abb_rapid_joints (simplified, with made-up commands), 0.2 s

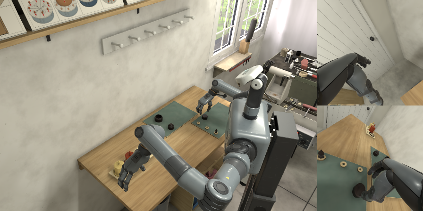R joints -39 42 42 109 90 -80 -65, 265 -556 957, 1 0 -100, 78 62 0, 52, tips 17 13 124, 27 81 125, 6 81 124, -13 40 66. L joints 76 96 -59 112 -108 97 -92, 506 339 1231, 0 -1 -100, -56 -83 1, 96, tips 17 13 122, 29 -106 123, 6 -107 125, -18 -107 121. Torso joints 773. Camera 236 1042 2169, 18 -78 -60, -97 -24 2
T_ROB_R: MoveAbsJ [-39.1,42.1,41.8,108.7,90.3,-79.8,-65.0], v10, fine, tool0;
T_ROB_R: g_MoveTo 51.5;
T_ROB_R: Set_thumb [17.1,13.0,123.6];
T_ROB_R: Set_index [26.7,81.2,125.0];
T_ROB_R: Set_middle [5.6,80.9,124.2];
T_ROB_R: Set_ring [-13.1,40.4,66.2];
T_ROB_L: MoveAbsJ [75.9,95.7,-58.6,112.5,-108.4,97.3,-91.8], v10, fine, tool0;
T_ROB_L: g_MoveTo 96.0;
T_ROB_L: Set_thumb [16.9,12.6,122.0];
T_ROB_L: Set_index [29.1,-106.0,123.5];
T_ROB_L: Set_middle [5.6,-106.9,124.6];
T_ROB_L: Set_ring [-18.0,-107.0,121.0];
Set_torso [773.3];

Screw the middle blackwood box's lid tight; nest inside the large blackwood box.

T_ROB_R: MoveAbsJ [-39.9,41.5,42.6,107.8,90.8,-80.2,-66.3], v80, fine, tool0;
T_ROB_R: g_MoveTo 51.7;
T_ROB_R: Set_thumb [17.3,12.9,123.5];
T_ROB_R: Set_index [26.6,80.8,125.0];
T_ROB_R: Set_ring [-13.3,40.2,65.7];
T_ROB_L: MoveAbsJ [75.9,95.5,-58.6,112.3,-108.5,97.4,-91.8], v10, fine, tool0;
